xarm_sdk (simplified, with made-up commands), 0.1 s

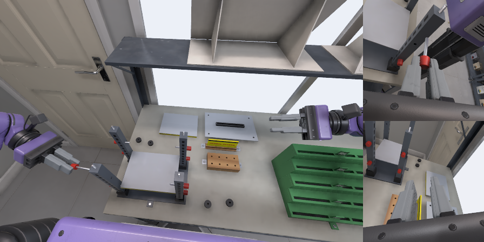R 420 -252 298, 9 95 -30, 86 7 50, 25. L 251 351 232, -28 -84 -47, -91 8 41, 15. Base. Head 6 52. Camera 125 8 651, 62 6 -78, 10 -99 0
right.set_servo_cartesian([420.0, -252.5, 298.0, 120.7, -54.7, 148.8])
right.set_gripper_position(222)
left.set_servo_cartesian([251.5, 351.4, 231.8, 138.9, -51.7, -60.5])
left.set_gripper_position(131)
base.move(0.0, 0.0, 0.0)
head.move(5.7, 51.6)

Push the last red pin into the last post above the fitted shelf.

right.set_servo_cartesian([420.3, -252.6, 298.2, 120.7, -54.6, 148.8])
left.set_servo_cartesian([244.2, 343.1, 186.7, 132.8, -47.5, -51.7])
left.set_gripper_position(4)
